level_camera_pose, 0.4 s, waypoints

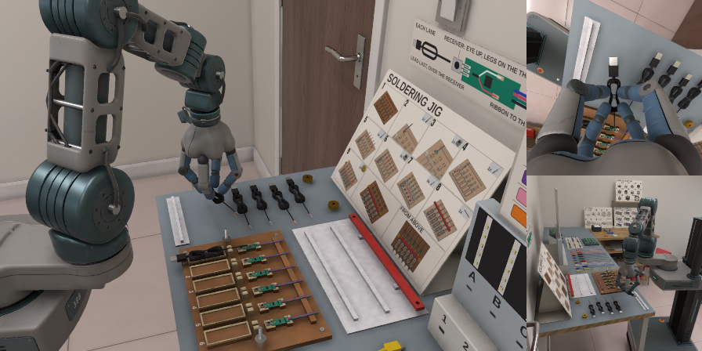R -120 573 863, 1 100 1, 99 -1 -14, 25, tips 0 -22 156, 20 0 156, 0 21 156, -21 0 156. Base. Camera 1459, -1 53 85, 100 2 0
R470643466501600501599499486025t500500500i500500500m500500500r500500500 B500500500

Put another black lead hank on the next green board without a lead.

R471643444500600500591500541010t500506497i488500494m500489494r512500494
